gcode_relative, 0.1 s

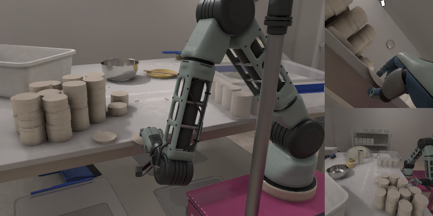R 445 378 -10, 82 -8 -57, 57 0 82, 15, tips 13 22 104, 12 63 106, 5 36 62, -8 34 55, -18 33 50. Camera -353 680 421, 85 -39 -35, -41 -91 1

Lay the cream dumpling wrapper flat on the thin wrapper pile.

G91 G1 X0.4 Y-0.3 Z0.0 A0.0 B-0.6 C0.1 S11.0
M100 (thumb) 0.2 2.4 0.0
M100 (index) 1.0 0.5 -0.9
